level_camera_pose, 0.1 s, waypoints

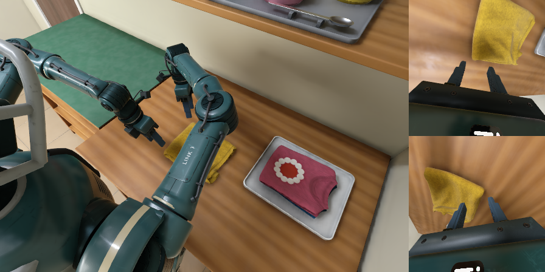R -62 590 554, 13 97 -22, 7 22 97, 50. L -172 589 417, 35 94 -1, 77 -29 -58, 49. Base. Camera 1492, -1 81 59, 100 1 0
R484647389513597478507522597050 L457647354535594499577471442049 B500500500

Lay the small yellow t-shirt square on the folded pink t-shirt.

R483650388515595474484528594050 L458650356537593496575467443049 B500501500
